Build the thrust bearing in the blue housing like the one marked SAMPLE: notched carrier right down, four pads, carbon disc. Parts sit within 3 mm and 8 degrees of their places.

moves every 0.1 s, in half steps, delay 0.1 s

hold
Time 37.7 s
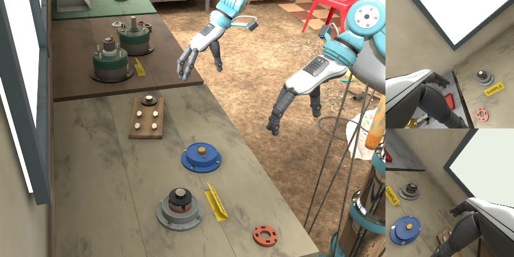C535 R508624499500600500413500451096t515488623i521606624m504606625e574543558 L553607415500600500587500549096t515512623i521394624m504394625e629585386

Le494496489
Le486492476
Le479488468
hold
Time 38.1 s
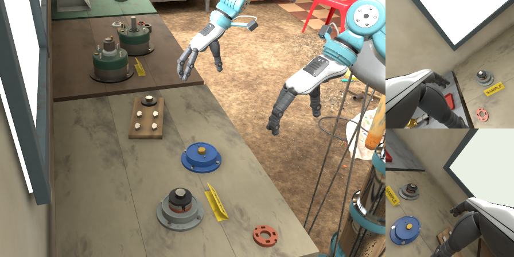C535 R508624499500600500413500451096t515488623i521606624m504606625e574543558 L553607416500600500587500549096t515512623i521394624m504394625e626583382

hold
hold
B499499501
B495491505
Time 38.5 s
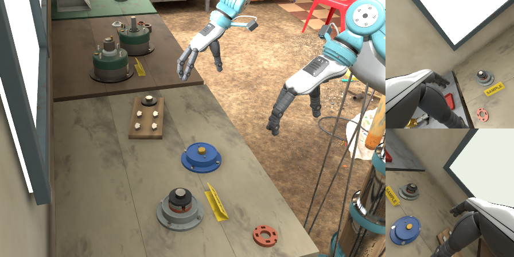C535 R508624499500600500413500451096t515488623i521606624m504606625e574543558 L553607416500600500587500549096t515512623i521394624m504394625e626583381

B489477513
B483464520
B479455525
B477452527
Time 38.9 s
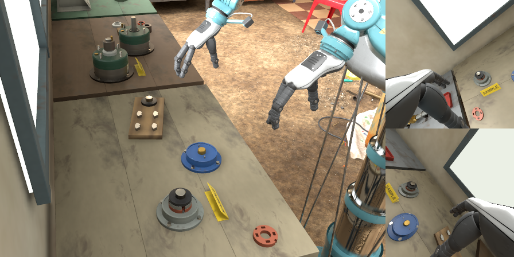C535 R504624508500600500415500447096t515488623i521606624m504606625e567543570 L553607426500600500585500553096t515512623i521394624m504394625e628583396

B478455525
B483465520
B490478512
hold
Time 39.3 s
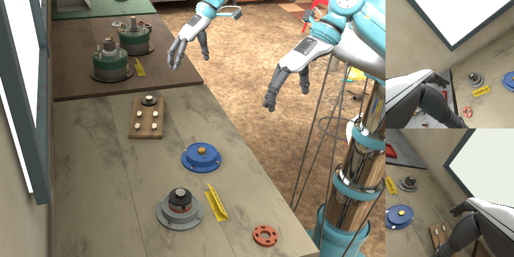C535 R499624518500600500419500442096t515488623i521606624m504606625e558543583 L553607440500600500581500558096t515512623i521394624m504394625e630583413

hold
hold
hold
hold
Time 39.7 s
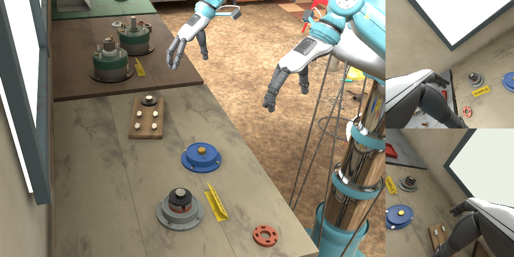C535 R499624516500600500419500442096t515488623i521606624m504606625e558543582 L553607438500600500581500558096t515512623i521394624m504394625e630583413

hold
hold
hold
hold
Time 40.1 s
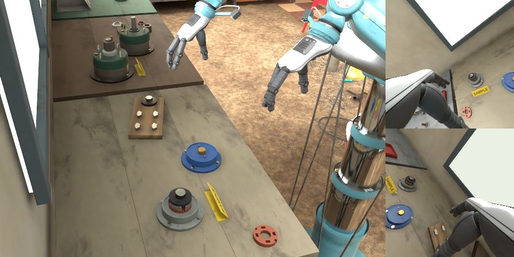C535 R499624517500600500419500442096t515488623i521606624m504606625e558543583 L553607439500600500581500558096t515512623i521394624m504394625e630583413

hold
hold
R500498500
Re497500502 L500498500e496508501
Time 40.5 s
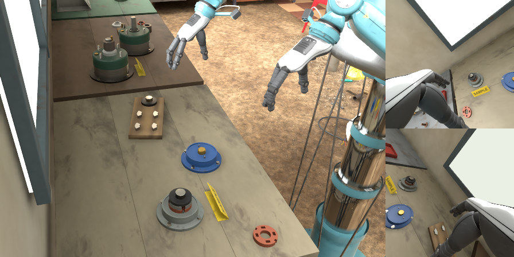C535 R499624517500600500419500442096t515488623i521606624m504606625e558543583 L553607439500600500581500558096t515512623i521394624m504394625e630583413

Re497502505 L500498500e490516500
Re495504507 Le487524500
Re493504508 Le486526501
Re493506508 Le483530501
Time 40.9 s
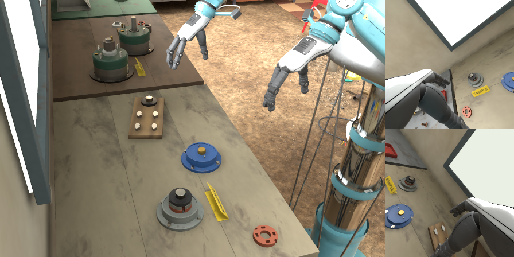C535 R499624517500600500419500442096t515488623i521606624m504606625e557544584 L553607439500600500581500558096t515512623i521394624m504394625e628587413

Re496510508 Le481530502
Re502518509 Le480530503
Re506522508 Le480528503
R500500500e508524507 L500500500e481524502
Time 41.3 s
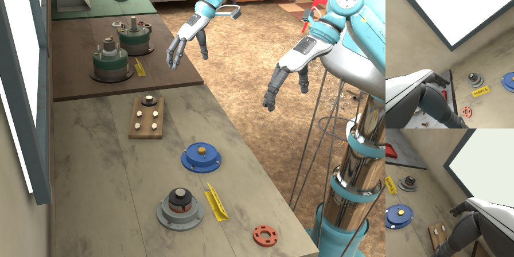C535 R499624517500600500419500442096t515488623i521606624m504606625e557547586 L553606439500600500581500558096t515512623i521394624m504394625e624594414

Re507522505 Le486520501
R500502500 L500502500
hold
hold
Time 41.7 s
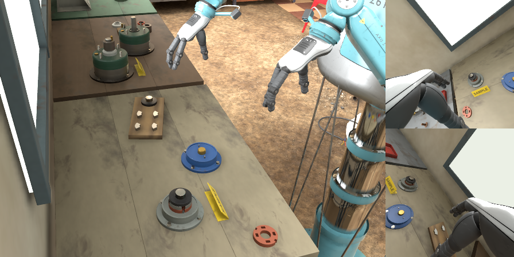C535 R499624517500600500419500442096t515488623i521606624m504606625e558550586 L553606439500600500581500558096t515512623i521394624m504394625e622596414

hold
hold
R500506500e508522501 L500506500e490504487
R500518500e516550500 L500518500e482508468
R500534500e522572498 L499534498e480518465
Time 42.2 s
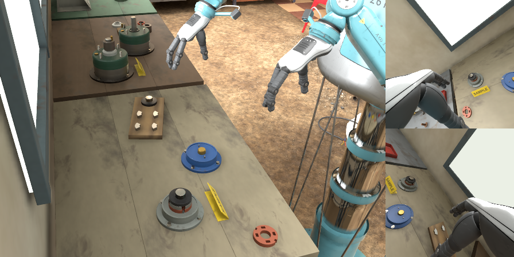C535 R499625517500600500419500442096t515488623i521606624m504606625e560554586 L553608439500600500581500558096t515512623i521394624m504394625e620597411

R499546498e519580495 L499546498e493536485
R500558500e518584493 L500558500e508554507
R500552500e515574493 L501552502e510558515
R501548502e512566496 L500548500e507554515
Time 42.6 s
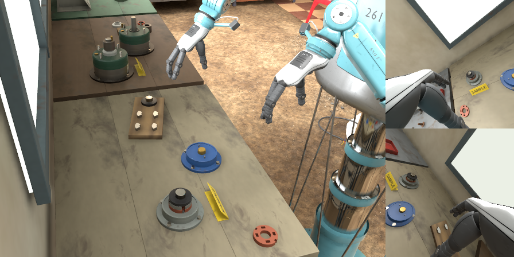C535 R499635517500600500419500442096t515488623i521606624m504606625e563571585 L553618439500600500581500558096t515512623i521394624m504394625e621606410

R500542500e509560495 L500542500e503552513
R500544500e511562494 L500542500e503552513
R499542498e511562494 L500542500e503552513
R500542500e511562494 L500544500e503552513
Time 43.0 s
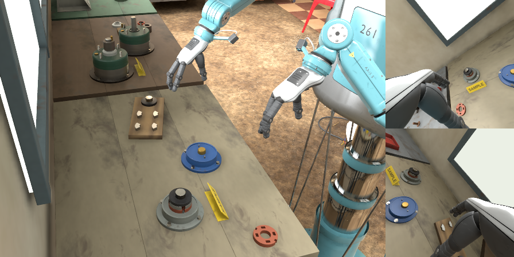C535 R499645517500600500419500442096t515488623i521606624m504606625e566583584 L553627439500600500581500558096t515512623i521394624m504394625e621617413

R500538500e511562494 L500540500e500550513
R500528500e512556496 L500526500e495542509
R500512500e511538494 Le495522507
L500502500
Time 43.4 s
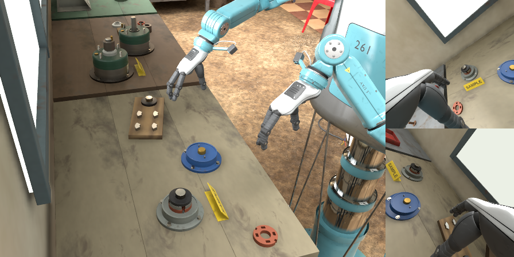C535 R498651517500600500419500442096t515488623i521606624m504606625e568594583 L553634439500600500581500558096t515512623i521394624m504394625e621626415

hold
hold
hold
hold
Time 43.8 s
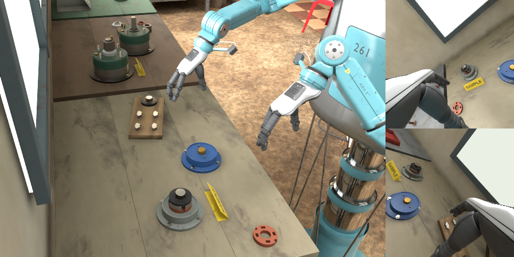C535 R499651517500600500419500442096t515488623i521606624m504606625e568595583 L553634439500600500581500558096t515512623i521394624m504394625e621625415

R508500484 L503502482500496500500e508506501
R517500466 L507500461500490500500e516510500
R530500435 L511500424500478500500e524514498
R543502407 L515500394500470500500e529514492
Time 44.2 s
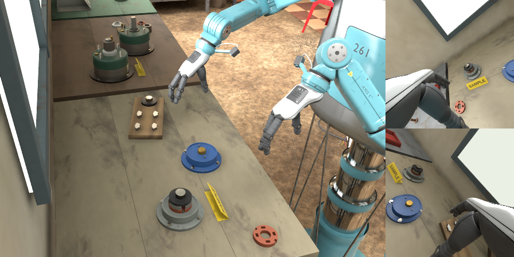C535 R502651510500600500419500442096t515488623i521606624m504606625e567597581 L554634431500600500576500564096t515512623i521394624m504394625e624627415

R553506386 L519502370500464500500e531512481
R558512377t500502501i500498501m500497500 L520502359500460500500e523506468
R560518373t500508501i500492501m500492500e489594403 L522502354499458498500
R560524370t500511501i500489501m500488500 L522500354497460500500
